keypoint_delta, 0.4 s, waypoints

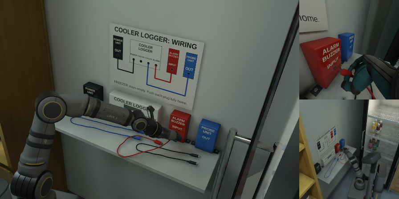R 147 700 882, 26 76 60, 92 0 -40, 6, tips 15 26 90, 15 51 92, 5 38 53. Base. Camera 746, 4 51 86, 100 -7 0

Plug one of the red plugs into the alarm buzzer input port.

R504501504503500499492500505t501511495i502488494m500500500 B500500500
